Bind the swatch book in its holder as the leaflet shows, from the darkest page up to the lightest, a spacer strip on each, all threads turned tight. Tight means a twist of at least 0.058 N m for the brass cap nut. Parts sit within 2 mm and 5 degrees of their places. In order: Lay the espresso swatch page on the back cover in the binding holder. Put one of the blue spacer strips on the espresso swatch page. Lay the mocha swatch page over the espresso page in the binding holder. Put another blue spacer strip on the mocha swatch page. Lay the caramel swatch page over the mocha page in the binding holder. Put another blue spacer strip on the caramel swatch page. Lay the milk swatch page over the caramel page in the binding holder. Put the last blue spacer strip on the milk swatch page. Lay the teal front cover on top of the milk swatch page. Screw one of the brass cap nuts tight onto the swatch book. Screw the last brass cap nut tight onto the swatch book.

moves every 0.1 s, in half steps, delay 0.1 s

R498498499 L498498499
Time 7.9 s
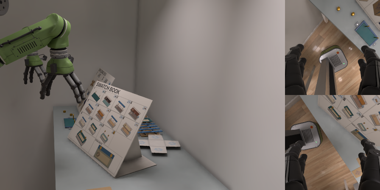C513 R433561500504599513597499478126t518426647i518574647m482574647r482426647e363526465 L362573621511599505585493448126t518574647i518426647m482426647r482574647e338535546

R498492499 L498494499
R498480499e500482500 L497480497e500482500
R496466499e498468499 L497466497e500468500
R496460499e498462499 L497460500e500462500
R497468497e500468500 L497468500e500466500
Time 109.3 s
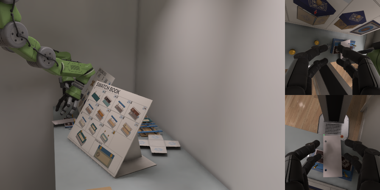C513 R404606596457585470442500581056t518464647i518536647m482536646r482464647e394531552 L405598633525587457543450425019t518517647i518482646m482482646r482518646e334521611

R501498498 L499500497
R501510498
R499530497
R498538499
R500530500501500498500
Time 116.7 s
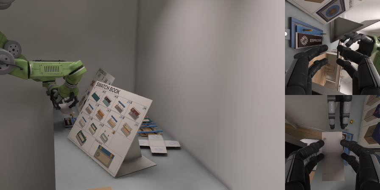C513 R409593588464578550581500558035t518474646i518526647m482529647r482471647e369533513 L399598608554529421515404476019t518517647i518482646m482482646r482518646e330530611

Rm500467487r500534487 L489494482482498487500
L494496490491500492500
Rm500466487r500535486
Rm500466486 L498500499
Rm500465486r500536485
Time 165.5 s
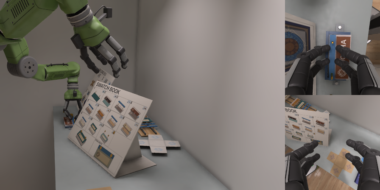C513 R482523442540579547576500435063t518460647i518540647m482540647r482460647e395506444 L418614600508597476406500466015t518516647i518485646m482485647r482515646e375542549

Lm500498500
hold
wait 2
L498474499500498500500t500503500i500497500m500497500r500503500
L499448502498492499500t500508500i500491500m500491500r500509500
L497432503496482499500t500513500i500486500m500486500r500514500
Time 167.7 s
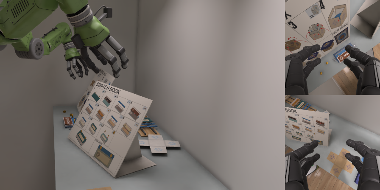C513 R482523442540579547576500435063t518460647i518540647m482540647r482460647e395506444 L422559624541591488472500404056t518536647i518464647m482464647r482536647e380522559

Re500500500 L506458563501464493500e507500538
L508454562501464493500
L509452557501464493500
L507450553502464494500
L503454542502470494500
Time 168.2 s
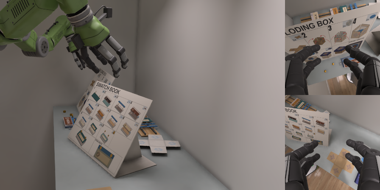C513 R482523442540579547576500435063t518460647i518540647m482540647r482460647e395506444 L425547641548588502506499400056t518536647i518464647m482464647r482536647e381520570

L502462531502476494500
L500476516
L499490504501496498500
hold
hold
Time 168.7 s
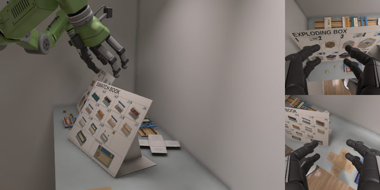C513 R482523442540579546576500435063t518460647i518540647m482540647r482460647e395506444 L426539648550586512523500403056t518536647i518464647m482464647r482536647e382518573

hold
hold
L496500499
L494500498
hold
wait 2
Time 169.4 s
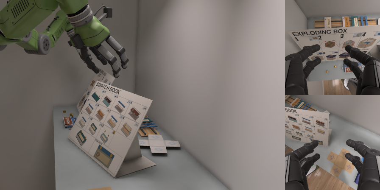C513 R482523442540579546576500435063t518460647i518540647m482540647r482460647e395506444 L426539648550586512523500403056t518536647i518464647m482464647r482536647e382518573

B502499500
B508497500
B516493499
B525489498
B533486497
B541483497
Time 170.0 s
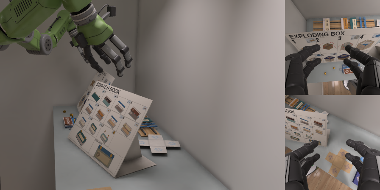C513 R486522439540579546576500435063t518460647i518540647m482540647r482460647e400506440 L430539645550586511523499403056t518536647i518464647m482464647r482536647e388518569

B546480497
B551477496
B554476496
B557475496
B557475496
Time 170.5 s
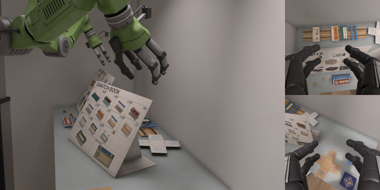C513 R510523422540579546575500434063t518460647i518540647m482540647r482460647e423506425 L457539629550586511521500402056t518536647i518464647m482464647r482536647e412518554

B557475495
L498498499 B556476496
B553477496
B548479496
B542481497
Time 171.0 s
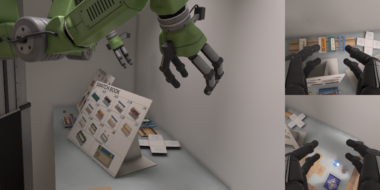C513 R538524402541579545574500433063t518460647i518540647m482540647r482460647e450506407 L488539610550586510520500402056t518536647i518464647m482464647r482536647e441518536

B536484498
B529487498
B521491498
B513494499
hold
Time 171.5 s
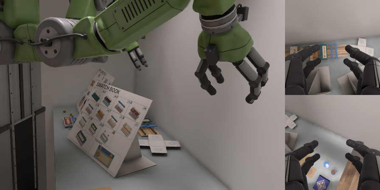C513 R553524389541579545573500432063t518460647i518540647m482540647r482460647e465506396 L505539598550586510519500402056t518536647i518464647m482464647r482536647e458518524

hold
hold
hold
hold
hold
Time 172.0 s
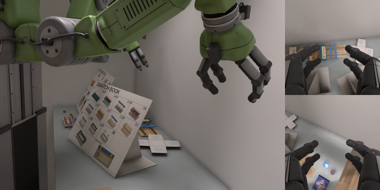C513 R553523389542579545573500432063t518460647i518540647m482540647r482460647e466506395 L505539598550586509519500402056t518536647i518464647m482464647r482536647e459518524

hold
hold
hold
hold
L496520518500500503500
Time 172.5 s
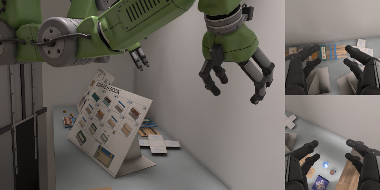C513 R554523389541579545573500432063t518460647i518540647m482540647r482460647e467506395 L506539597550586510519500402056t518536647i518464647m482464647r482536647e459518524

Re500498500 L498544534498498506500e506522528
R500500500 L498560554498496509500
L497566572500496510500
L494566582500496510500
L493566583500494510500
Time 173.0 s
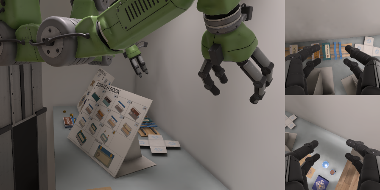C513 R554523389541579545573500432063t518460647i518540647m482540647r482460647e467506395 L506553610544589509521500402056t518536647i518464647m482464647r482536647e462523536

L493568581500494510500
L492572575500496510500
L492578565500496510500
L495586555500494510500
L496596540500494510500
